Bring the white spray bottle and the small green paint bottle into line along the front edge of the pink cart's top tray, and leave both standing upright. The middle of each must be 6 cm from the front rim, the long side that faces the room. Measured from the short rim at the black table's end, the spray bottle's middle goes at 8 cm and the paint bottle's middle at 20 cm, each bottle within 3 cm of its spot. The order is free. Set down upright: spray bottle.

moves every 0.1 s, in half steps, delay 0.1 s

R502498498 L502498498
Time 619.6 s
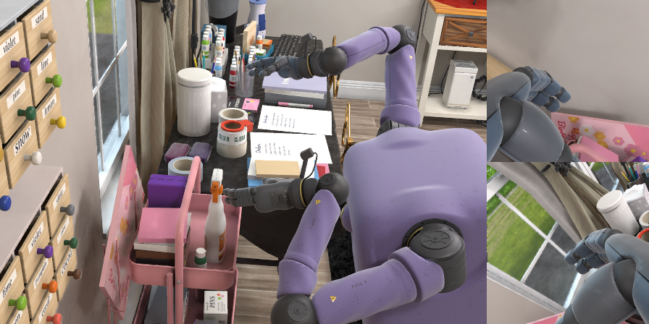C529 R519655653409525468474525593082t517489604i526592607m507592607e621642693 L514687559450538578582492557083t517511604i526408607m507408607e538706477

L502494498e502510504
R502498498 L504488500e504526518
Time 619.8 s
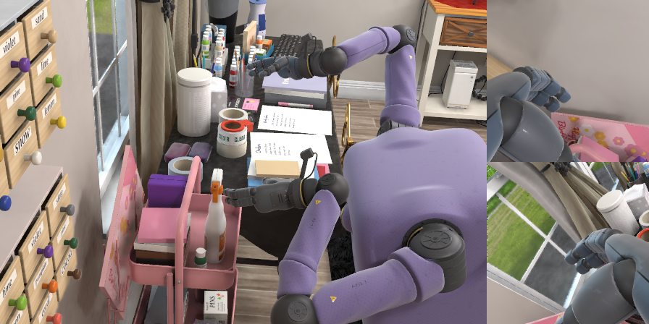C529 R519655653409525467474525593082t517489604i526592607m507592607e621642693 L514687559450538578582492557083t517511604i526408607m507408607e538707477

Re494486500 L504482500e508534528
R502500500e494480500 L504476500e512528528
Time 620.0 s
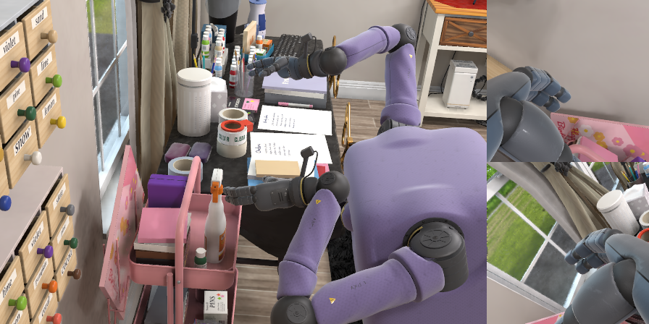C529 R519655653409525467474525593082t517489604i526592607m507592607e621640693 L514685559450538578582492556083t517511604i526408607m507408607e538710480

Re492472500 L504470500e518520528
Re490466500 L504466498e522512528
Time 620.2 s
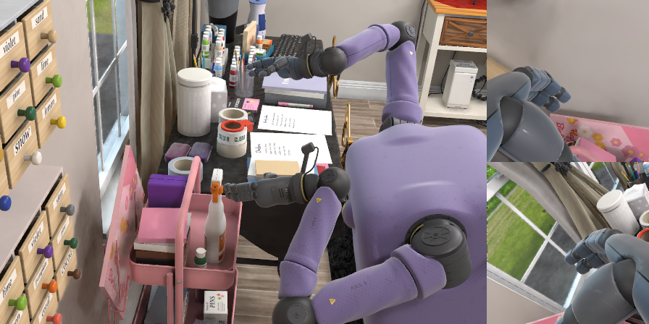C529 R519655653409525467474525593082t517489604i526592607m507592607e620638694 L514682559450538578582492556083t517511604i526408607m507408607e540712484

Re488464500 L504462498e524508526
Re486462500 L502460500e526502528
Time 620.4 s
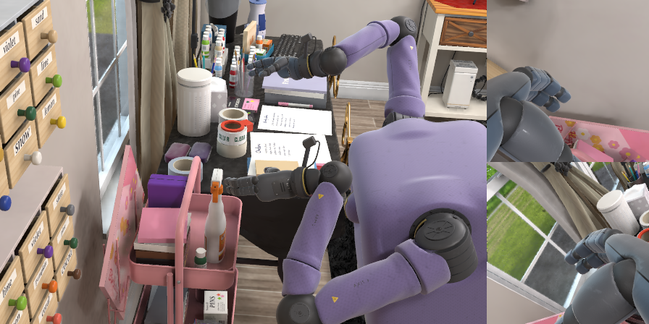C529 R519655653409525467474525593082t517489604i526592607m507592607e620634694 L515678559450538578582492557083t517511604i526408607m507408607e542712487

Re486460500 L502458500e526498528
Re484462500 L502458500e528496528
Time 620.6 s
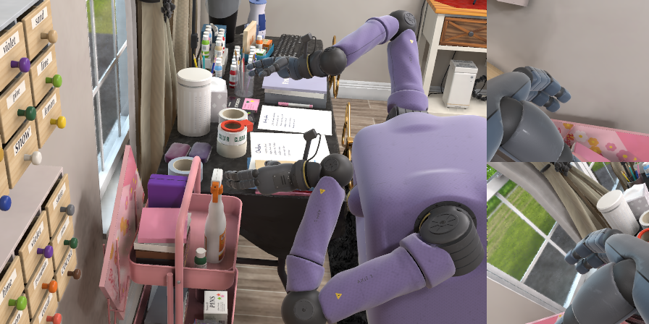C529 R519655653409525467474525593082t517489604i526592607m507592607e619630694 L515672559450538578582492557083t517511604i526408607m507408607e545712490

R504498498e484464500 L502460498e526494528
Re484466500 L502462498e526494530
